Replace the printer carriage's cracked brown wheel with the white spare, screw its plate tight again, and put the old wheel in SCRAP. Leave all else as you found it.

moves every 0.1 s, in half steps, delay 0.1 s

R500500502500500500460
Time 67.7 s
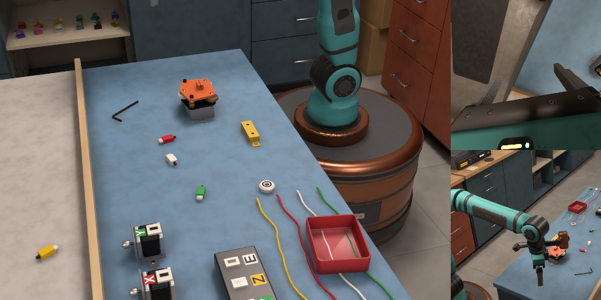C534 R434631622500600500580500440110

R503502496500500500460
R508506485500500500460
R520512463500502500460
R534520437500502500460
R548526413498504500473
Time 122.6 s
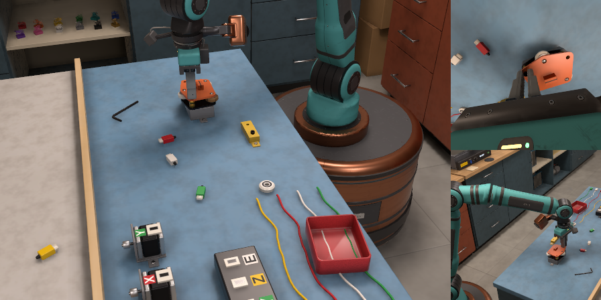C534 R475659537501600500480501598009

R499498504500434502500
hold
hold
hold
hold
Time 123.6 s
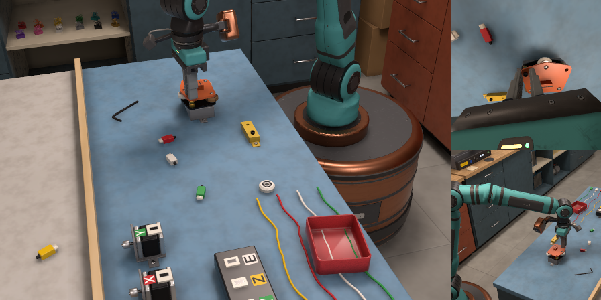C534 R474659538500600500469500595016

R500500504500642500500
R500500504500642500500
R500500502498642500500
R500500502498642500500
R500498502498640500500
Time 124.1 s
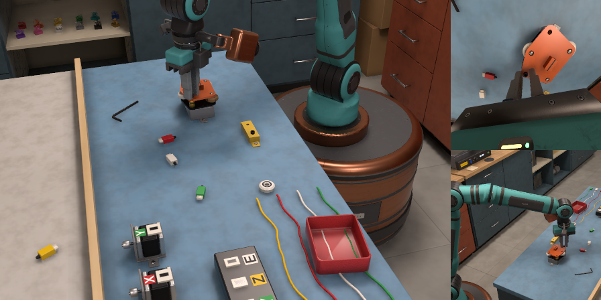C534 R474659538500600501564500577016

R500498504498640500500
R500498502498640500500
R500500502500642500500
R498500502500642500500
R498500502500642500500
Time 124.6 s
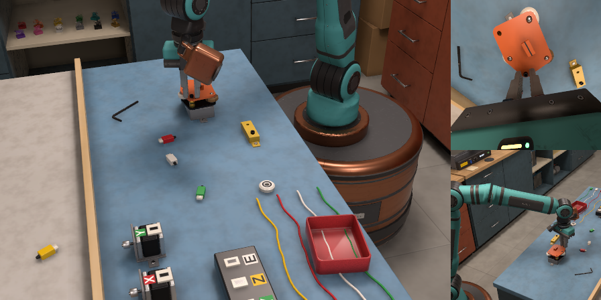C534 R474659537500600500599500488016

R499498504500642500500
R500498504500642502500
R500498504500642502500
R500500502500640502500
R500500502500640500500
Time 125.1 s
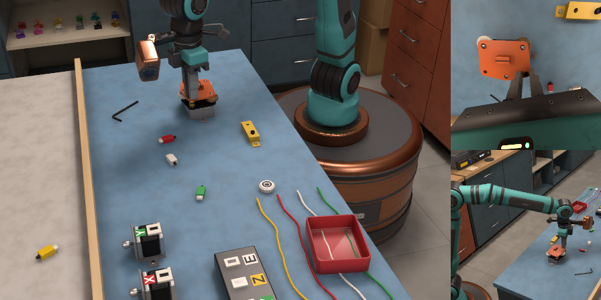C534 R474659538500600500542500409016

R500500502500640500500
R500500502500642500500
R498498502500642500500
R498498502502642500500
R498498502502642500500
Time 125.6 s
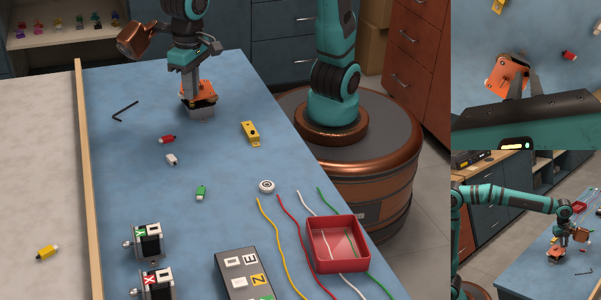C534 R474659537500600499446500416016

R500500502502640500500
R500500502500640500500
R500500504500640500500
R500498504500642500500
R500498504500614498500
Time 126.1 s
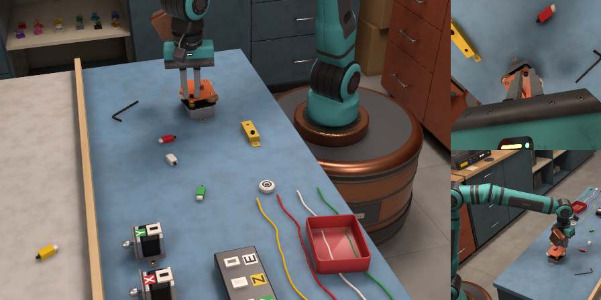C534 R474659537500600500400500500016

R500498502500570498500
hold
R498500502
R498500502500502500500
hold
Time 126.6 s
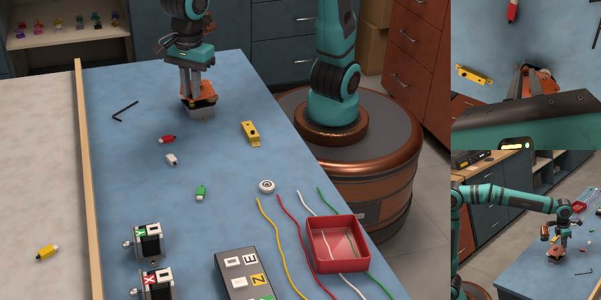C534 R474659537500600500413500549016

hold
R500498502500500500484
hold
hold
hold
R500500504500490500500
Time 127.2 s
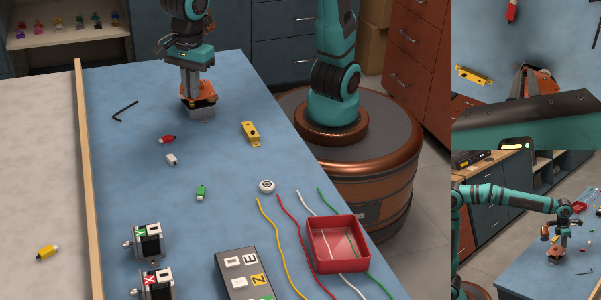C534 R474659537500600500413500549009

R500498504500450500500
R500498504500408500500
R500498504500376500500
R500498504500364500500
R500498504500360500500
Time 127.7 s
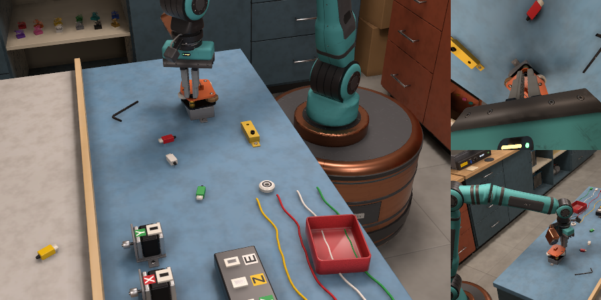C534 R474659537500600500400500502009

R500498504500358500500
R500498504500358500500
R500498504500358500500
R500498504498358500500
R500498504498358500500
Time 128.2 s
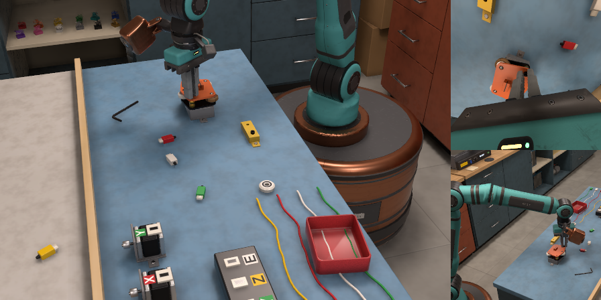C534 R474659537500600501445501417009

R500498504498358500500
R500498504500358500500
R500498504500358500500
R500498504500358498500
R500498504500356498500
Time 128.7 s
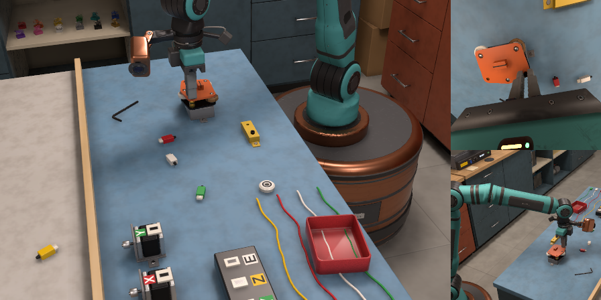C534 R474659537499600500540501409009

R500498504500356498500
R500498504500358498500
R500498504500358498500
R500498504500358498500
R500498504500358500500
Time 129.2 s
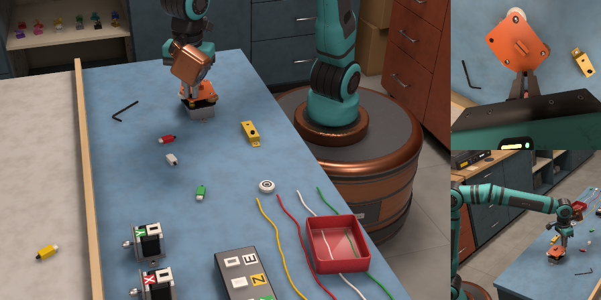C534 R474659537500600500599500485009

R500498504500358500500
R500498504500358500500
R500498504502358500500
R499498504502358500500
R499498504502358500500
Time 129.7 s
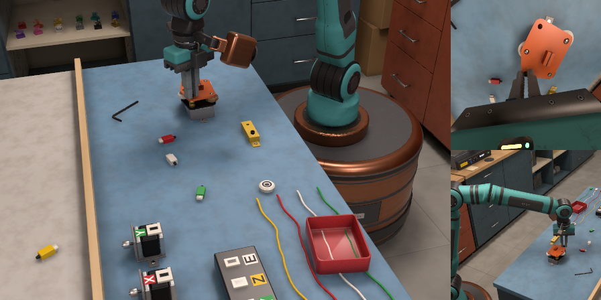C534 R474659537500600499565501576009

R499498504502358500500
R499498504502358500500
R499498504502360500500
R499498504500360500500
R499498504500392502500
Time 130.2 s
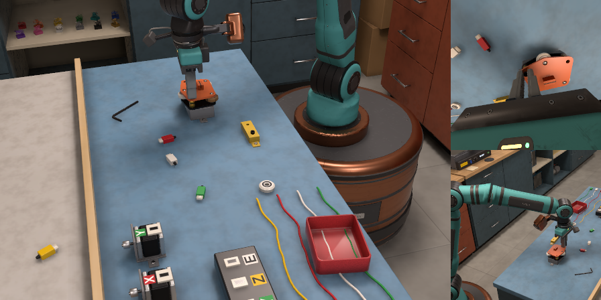C534 R474659537501600500470501596009

R500498504500434502500
hold
hold
hold
hold
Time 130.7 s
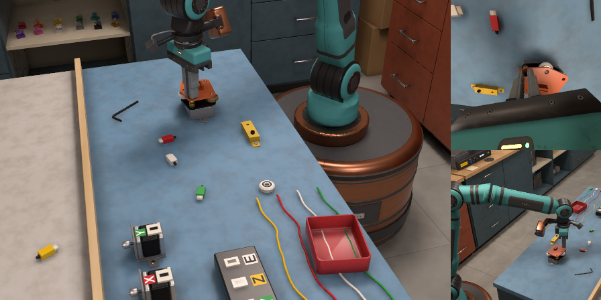C534 R474659537500600500436500577009

R499498504500546500510
R499498504500590500507
R499498504500626500500
R500500502500638500500
R500500502500640498500
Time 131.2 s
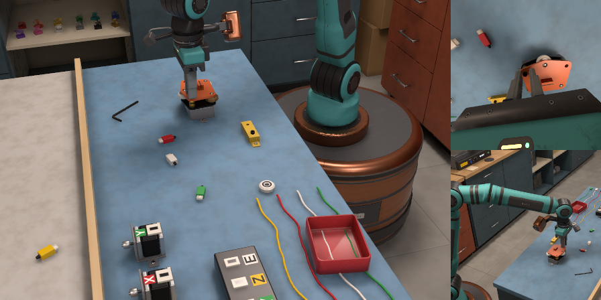C534 R474659538500600500479500598016

R500500502500642498500
R500500502500642498500
R500500502500642500500
R500498502500642500500
R500498502498642500500
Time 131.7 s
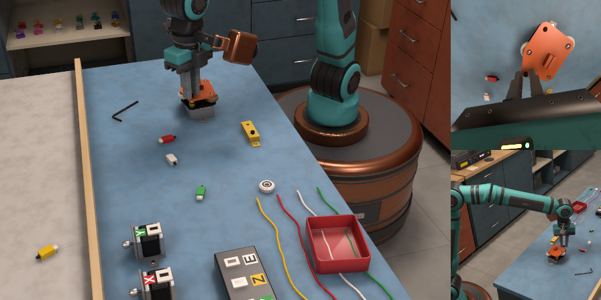C534 R474659537500600501571499570016

R500498502498640500500
R500500504498640500500
R500500504500640500500
R499500504500642500500
R498498502500642502500
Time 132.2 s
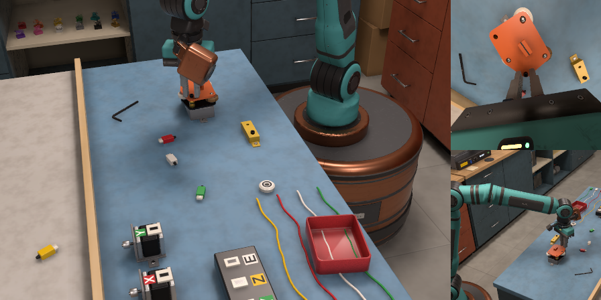C534 R474659538501600500597499477016

R498498502500642502500
R500498502500642502500
R500500502500642500500
R500500502500640500500
R500500502500640500500
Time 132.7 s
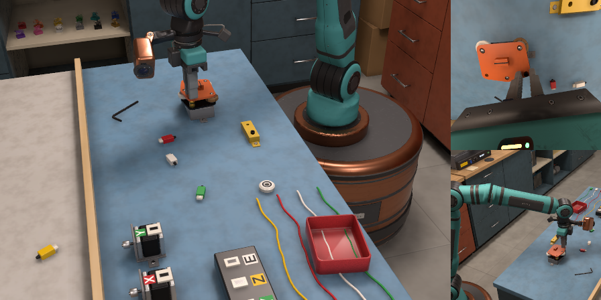C534 R474659537501600500532500405016

R500498502500640500500
R500498504500642500500
R499498504502642500500
R498500502502642500500
R498500502502642500500
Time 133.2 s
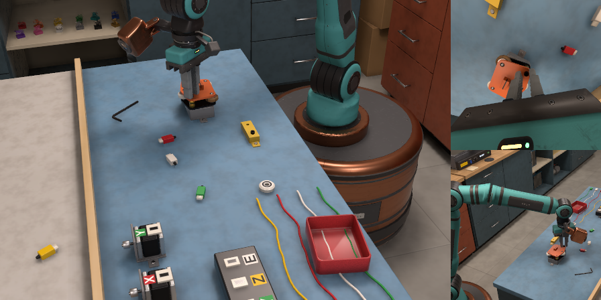C534 R474659538500600500438500422016

R500500502502642500500
R500498502500640500500
R500498502500640500500
R500500502500640500500
R500500502500614498500
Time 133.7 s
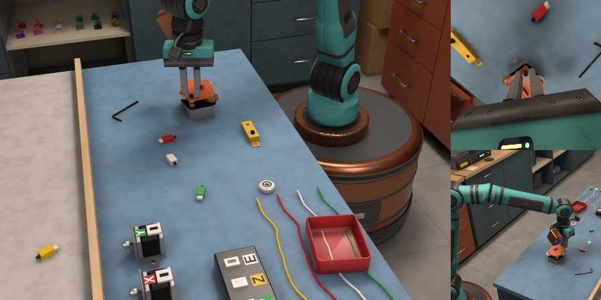C534 R474659537500600500401500511016

R500500502500570498500
hold
hold
R499498504500502500500
hold
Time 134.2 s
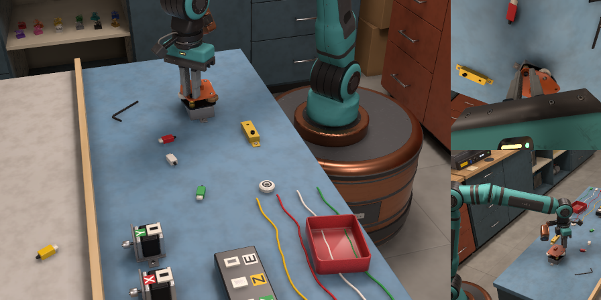C534 R474659537500600500413500549016

hold
R500500502500500500484
R500502502
hold
R498502502500492500500
R498502502500456500500
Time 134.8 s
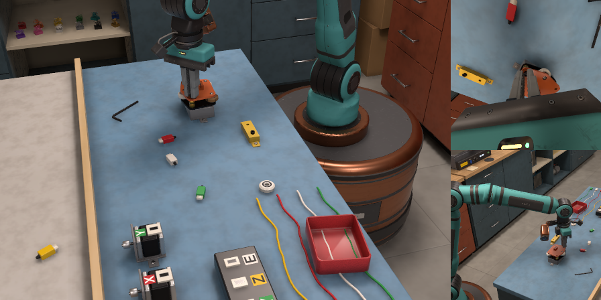C534 R474659537500600500413500549008

R498502502500412500500
R498502502500378500500
R500502502500364500500
R500502502500360500500
R500502502498358500500
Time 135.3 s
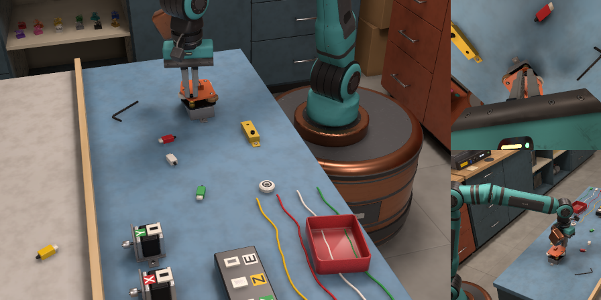C534 R474659537500600500401501484008

R500502502498356500500
R500502502498356500500
R500502502498358500500
R500502504498358500500
R500502504498358500500
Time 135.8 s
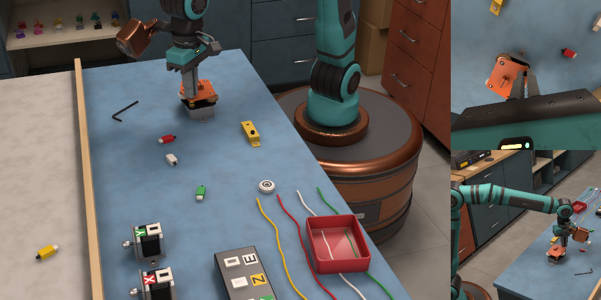C534 R474659537500600501460501408008

R500502504498356500500
R500502504500356500500
R500502504500358498500
R500502504500358498500
R500502504500358498500
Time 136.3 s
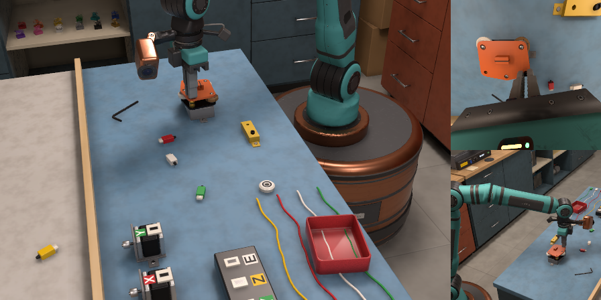C534 R474659537500600500556500417008

R500502504500356498500
R500502504500356500500
R500502504500358500500
R500502504500358500500
R500502504502358498500
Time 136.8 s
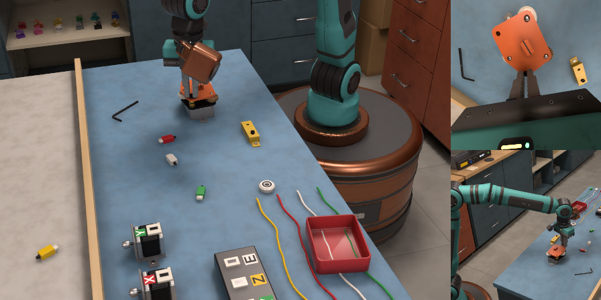C534 R474659537499600499600501504008

R500502504502358500500
R499502504502358500500
R499500504502356500500
R499500504502356500500
R499500504502356500500
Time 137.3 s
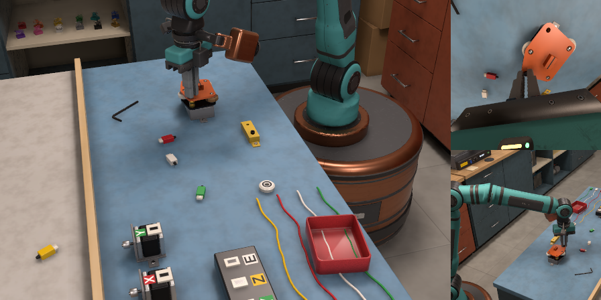C534 R474659537500600500550500586008

R499500504500358500500
R499500504500358500500
R499500504500358500500
R499500504500386502500
R499500504500430502500
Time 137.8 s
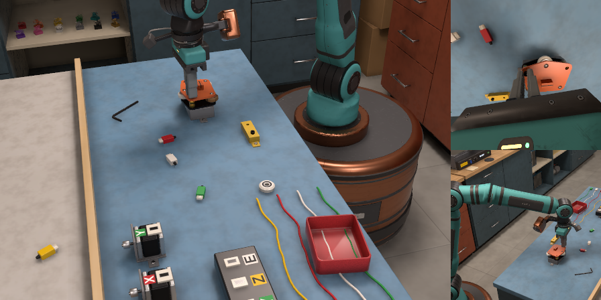C534 R474659537501600500454501589008

hold
hold
hold
hold
R498500502500546500510
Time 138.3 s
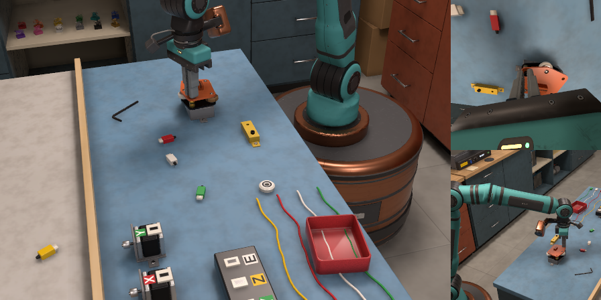C534 R474659537500600500436500577008

R498500502500590500508
R500500502500626500500
R500500502500636500500
R500500504500640500500
R500500504500640500500
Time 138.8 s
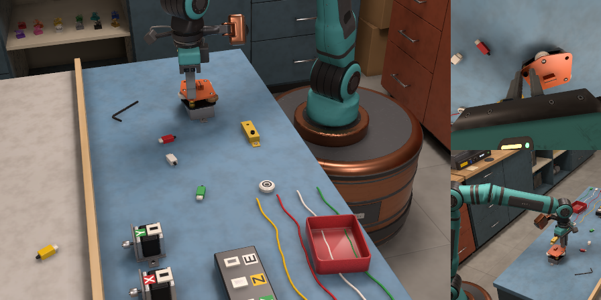C534 R474659537500600500498500600016

R500500502500642500500
R500498502500640500500
R500498502498640500500
R500498502498640500500
R500500504498642500500
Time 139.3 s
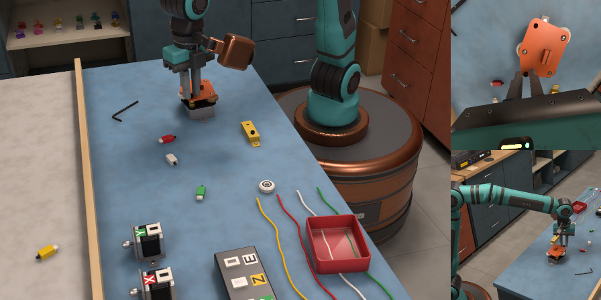C534 R474659537500600501583500555016

R499500504498642500500
R499500504498642500500
R500498502500640500500
R500498502500640500500
R500498502500634500500
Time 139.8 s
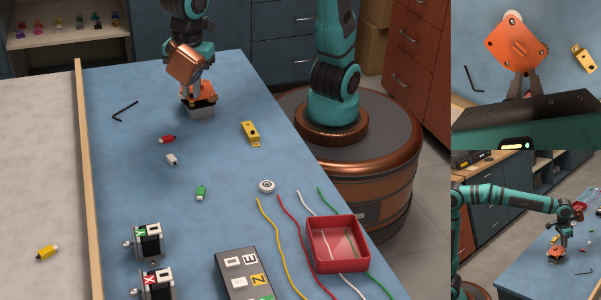C534 R474659538501600500591500459016

R500500502500596502500
R500500504500554502500
hold
hold
R498498502
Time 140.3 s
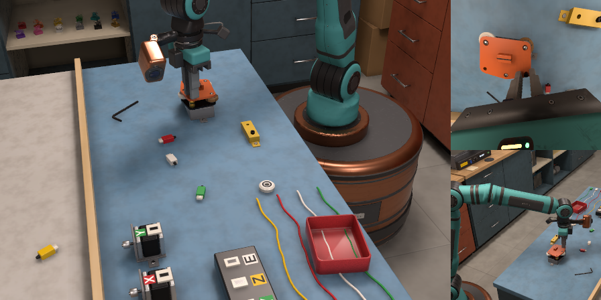C534 R474659538500600500558500419016

hold
R498498502500498500484
hold
R500500502
hold
R500500504500478500500
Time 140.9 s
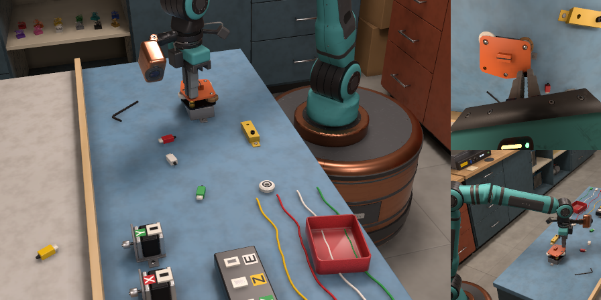C534 R474659537500600500559500419008

R500500504500438500500
R500500504500400500500
R500500504500378498500
R500500504500370498500
R500500504500368498500
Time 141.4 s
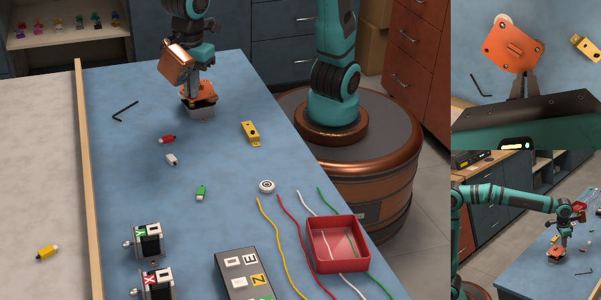C534 R474659537500600500592501460008

R500500504500368498500
R500500504500368498500
R500500504500368498500
R500500504500366500500
R500500504500366500500
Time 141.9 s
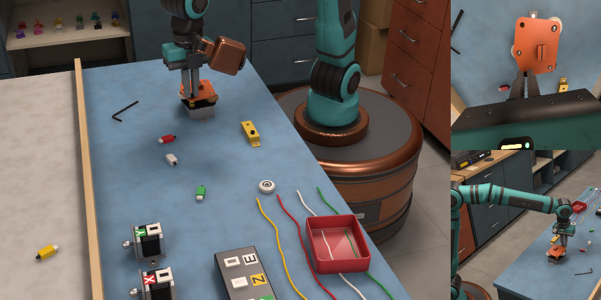C534 R474659537500600499586500550008

R500502504502366500500
R500502504502368500500
R500502502502368500500
R500502502502368500500
R500502504502368500500
